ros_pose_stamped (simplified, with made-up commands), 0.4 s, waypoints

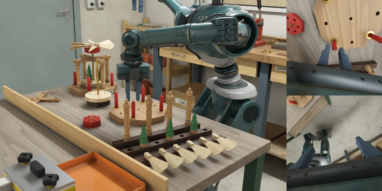R 304 -325 360, 0 0 -100, 0 -100 0, 110. L 494 303 104, 0 0 -100, -99 11 0, 24. Base. Camera 787 1428 500, -27 -91 -32, -96 28 1
right_pose: {position: {x: 0.3040, y: -0.3253, z: 0.3604}, orientation: {x: -1.000, y: 0.000, z: 0.000, w: 0.000}}
right_gripper: {position: 0.1100}
left_pose: {position: {x: 0.4938, y: 0.3032, z: 0.1041}, orientation: {x: 0.668, y: -0.744, z: 0.002, w: 0.000}}
left_gripper: {position: 0.0239}
base: {forward: 0.0000, left: 0.0000, turn_left: 0.000}

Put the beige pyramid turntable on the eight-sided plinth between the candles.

right_pose: {position: {x: 0.3036, y: -0.3249, z: 0.3606}, orientation: {x: -1.000, y: 0.000, z: 0.001, w: 0.000}}
left_pose: {position: {x: 0.5153, y: 0.2343, z: 0.1641}, orientation: {x: 0.668, y: -0.744, z: 0.001, w: 0.001}}
base: {forward: -0.0004, left: -0.0001, turn_left: 0.000}
